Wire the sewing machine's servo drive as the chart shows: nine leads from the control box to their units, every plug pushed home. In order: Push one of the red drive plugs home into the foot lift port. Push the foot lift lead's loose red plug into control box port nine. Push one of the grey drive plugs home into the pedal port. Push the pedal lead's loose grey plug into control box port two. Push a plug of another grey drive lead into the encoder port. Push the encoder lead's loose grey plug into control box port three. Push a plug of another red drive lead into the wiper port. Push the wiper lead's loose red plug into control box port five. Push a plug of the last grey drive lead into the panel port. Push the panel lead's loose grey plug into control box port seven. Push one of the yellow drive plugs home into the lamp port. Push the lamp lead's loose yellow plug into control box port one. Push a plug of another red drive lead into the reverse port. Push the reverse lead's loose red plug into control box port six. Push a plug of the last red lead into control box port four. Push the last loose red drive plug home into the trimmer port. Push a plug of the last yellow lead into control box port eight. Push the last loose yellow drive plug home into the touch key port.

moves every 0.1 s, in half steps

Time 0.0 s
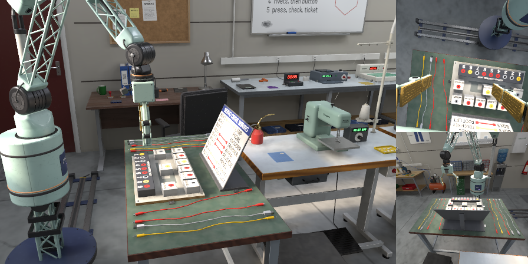C519 R443619570500600500478500598176e366453609

hold
R500496500
R500488500e500488500
R500478500e502476500
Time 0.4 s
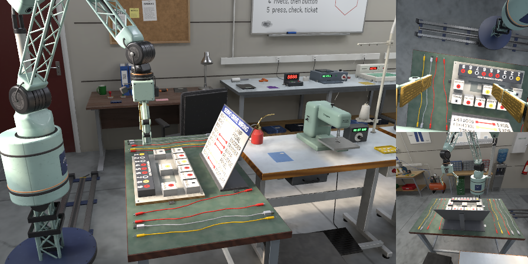C519 R443617570500600500478500598176e366453609

R500468500e502466500
R500460500e500460500
R500448500e496454502
R500446500e494454502
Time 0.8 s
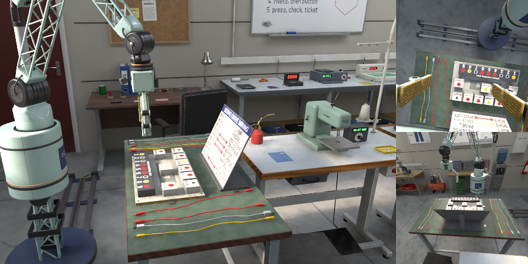C519 R443607570500600500478500598176e366444609

R500454500e498458500
R500460500e500460500
R500460500e500460500
R500460500e502460500
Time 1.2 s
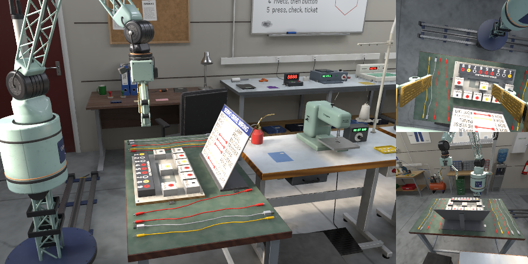C519 R443598570500600500478500598176e365435609

R502460500e502460500
R500462500e502460500
R500458500e500458500
R500458500e500458500
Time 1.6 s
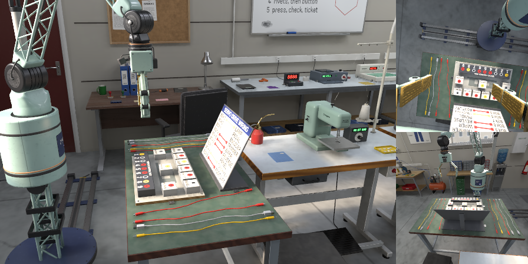C519 R443589570500600500478500598176e365426609

R500458500e500458500
R500460500e500460500
R500460500e500460500
R500460500e500460500
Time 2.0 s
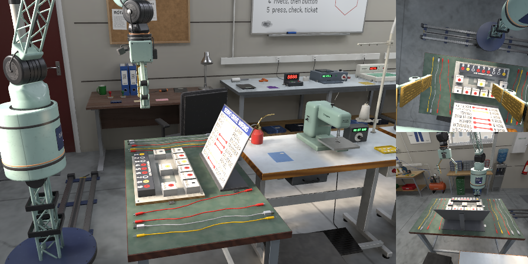C519 R443580570500600500478500598176e365417609

R500460500e502460500
R500462500e502460498
R500462500e502460498
R500464500e504460498
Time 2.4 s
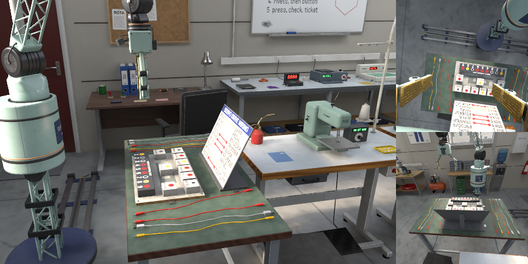C519 R443573570500600500478500598176e365408609

R500474500e506466496
R500486500e506480498
R500496500
hold
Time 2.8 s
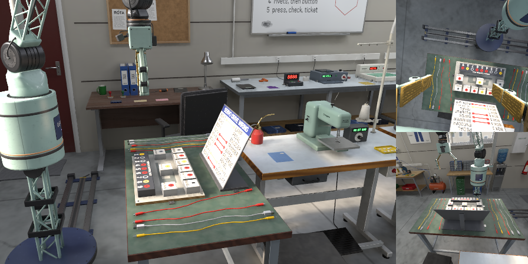C519 R443569570500600500478500598176e366404608

hold
hold
hold
B500494500
B500484500
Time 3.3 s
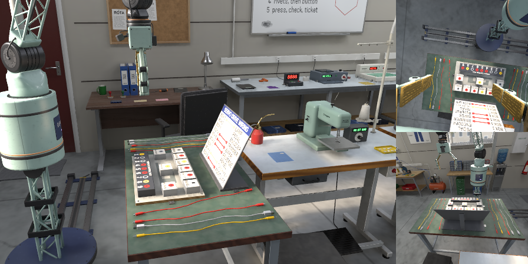C519 R443569570500600500478500598176e366404608

B500472500
B500460499
B500451499
B500444500
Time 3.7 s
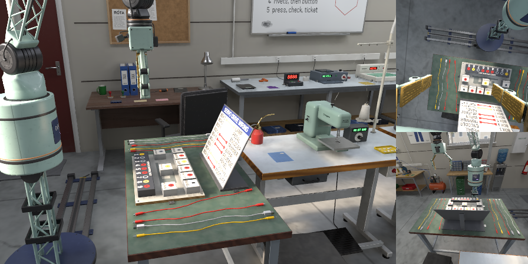C519 R447569554500600499478501598176e370403593

B500440500
B500439499
R500500498 B500441499
B500445500
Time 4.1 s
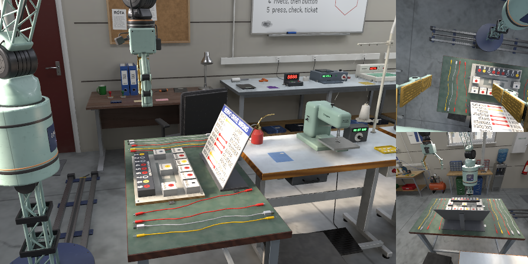C519 R451569531500600500478500598176e375404567

B500451500
B500460499
B500471499
B500483500
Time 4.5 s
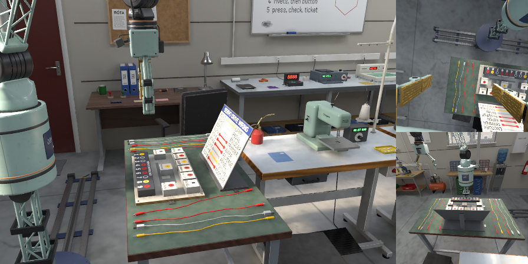C519 R456569510500600500478500598176e379404549

hold
hold
R504490504502504500500 B500500500
R510484505506508502500
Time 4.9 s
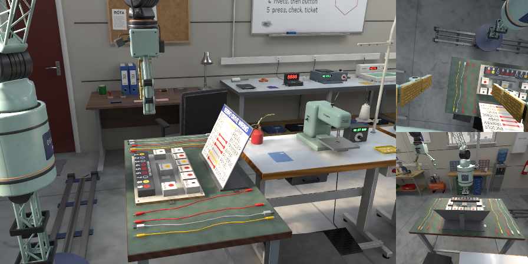C519 R457568510500600501479499598176e379404548

R523494511510518505500
R533512522514526507460
R544528523518530507460
R544534523518532507460
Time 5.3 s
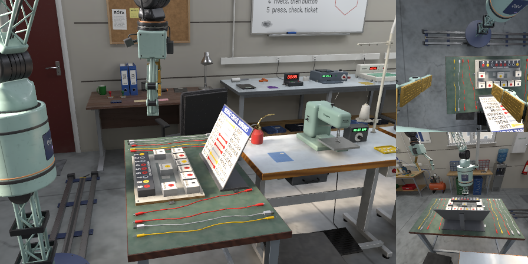C519 R463570513496599510497490599173e387408544

R542540525520532505460
R544544529520532505460
R542544525518532505460
R544544527518532505460
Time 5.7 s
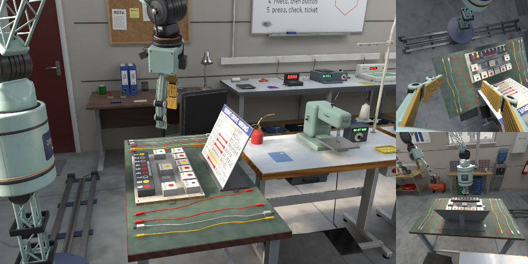C519 R472579518495597524522477595117e398418538

R544546529520532503460
R544548527520532503460
R544548525518534505460
R546548527518534505460
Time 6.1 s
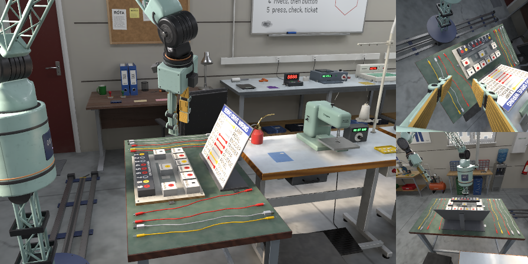C519 R482589524497593538545467583059e409429531

R544550529520534503471
R544550529520534503500
R544550529518532503500
R546550529518534503500
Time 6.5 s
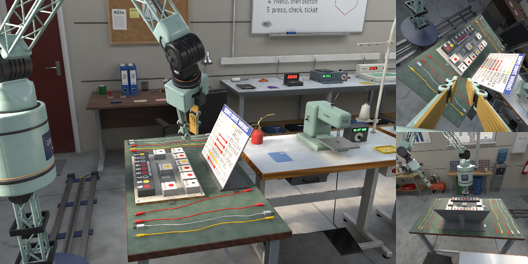C519 R491599531503587550565460565031e417440526

R546552529518534503500
R544550529518534503500
R542552529518534503500
R544552529518534503500
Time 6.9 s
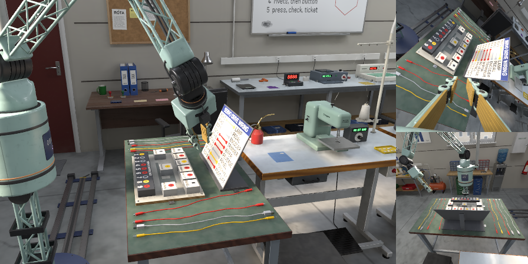C519 R501611537512580559580457542031e425451522

R544552529518534505500
R542552531518534505500
R542552531518536503500
R542552531518536503500
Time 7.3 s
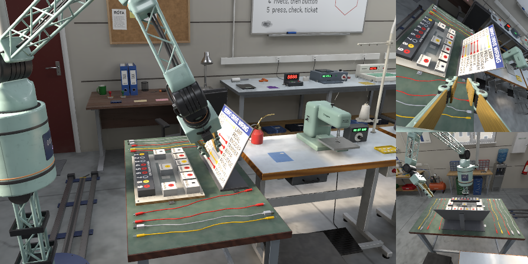C519 R510622544523573565589458515031e432462519

R542554531518534505500
R542554531518534505500
R542554529518534505500
R542554529518534503500
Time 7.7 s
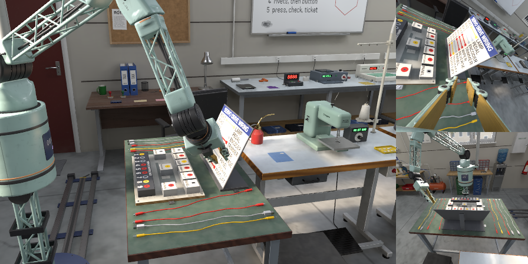C519 R518632550534566567592462491031e439474519

R544554529518536503500
R542554531518536505500
R540554532516534505500
R542554533516534505500
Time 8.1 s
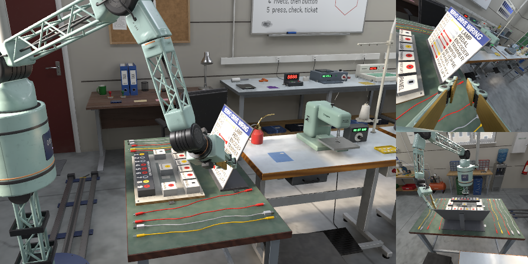C519 R529645557548558565588471462031e446487521

R542552535516536507500
R540552538516536507500
R541552540516536507500
R541552544516534507500
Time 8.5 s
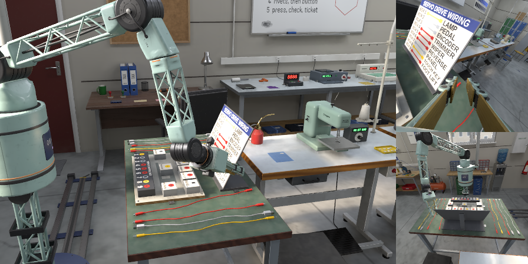C519 R537654564559554560578481441031e453498528

R543552545516534507500
R541554548516534507500
R537558546514530507500
R531556540510526505500
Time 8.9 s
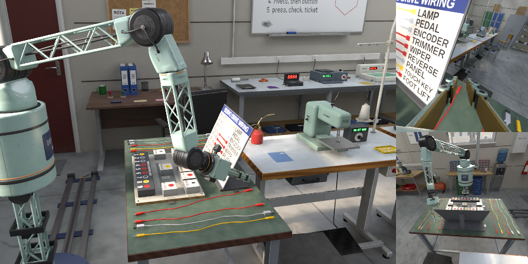C519 R547667575569550552562496421031e460510540

R520544529506516504500
R511530515502508502500
R504514504500504500500
R500506502
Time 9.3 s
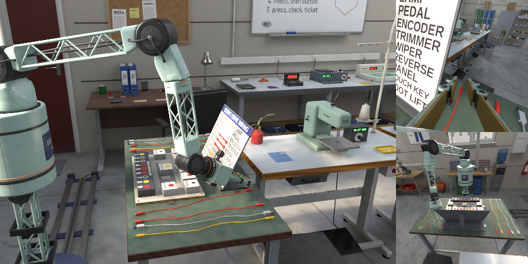C519 R550674579572550548556500417031e463517545

hold
hold
hold
hold
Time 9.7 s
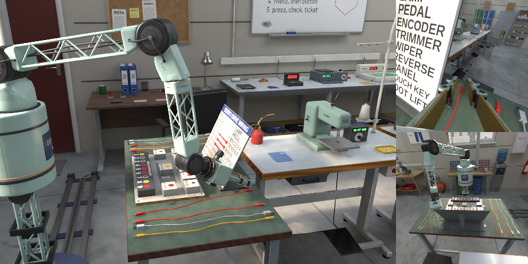C519 R550674579572550548555500417031e463517545

R504512498500502500491
R506526498
R504536498
R502534500
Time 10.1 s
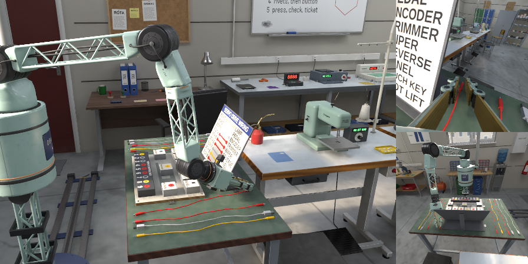C519 R551680579572550548555500416022e464522545

R500524500
R500514500
hold
hold
R500502500
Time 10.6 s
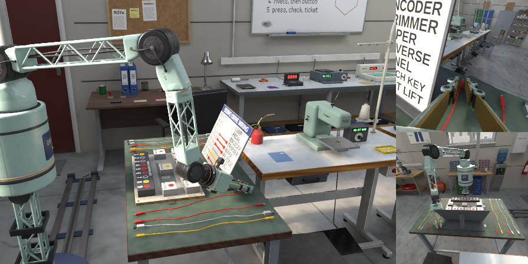C519 R551682579573550548555500416022e464525545

R500502500500500502490
R500502500500500502490
R500502500500500500490
R500502500500500500480
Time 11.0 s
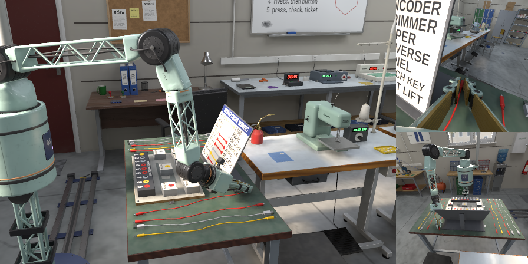C519 R551682579572550548555500416010e464525545

hold
hold
hold
hold
R500490498498500500500
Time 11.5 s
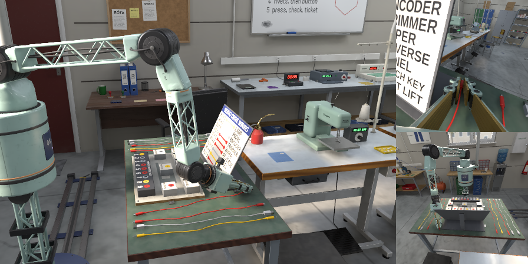C519 R551682579572550548555500416010e464525545

R500478492496500500500
R496456472486496503500
R491442450476490507500
R484440443471484512500
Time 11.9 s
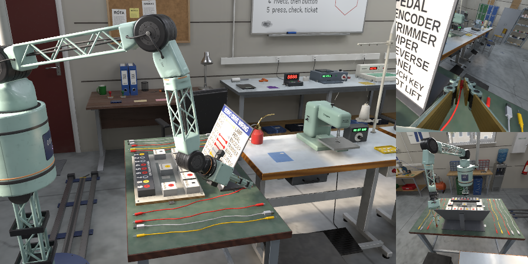C519 R550672572570556544558491419010e462514543

R479448449467482514500
R474454464467482514500
R468454476467482516500
R463454490467480516500
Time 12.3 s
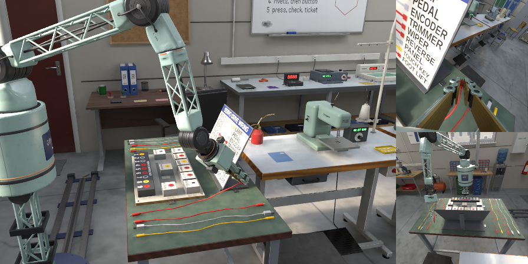C519 R543662565559572538570479431010e456493542

R460458502467480518500
R457462511465482518500
R457466515465482516500
R453472517465482516500
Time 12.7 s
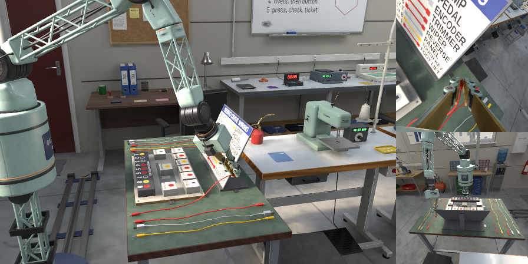C519 R534655567546585526580472447010e451476552

R449478521467482516500
R446486527467482516500
R444492530465482514500
R440500534465480516500
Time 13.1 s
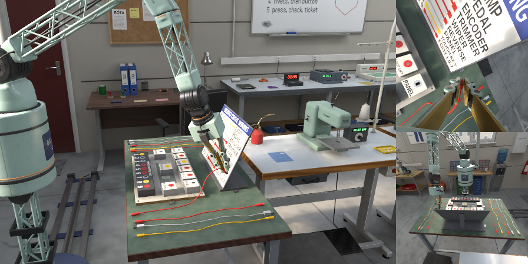C519 R525652571537592513588470463010e448465566

R436502538465480516500
R436506542467482516500
R437508544467482516500
R433512548467482516500
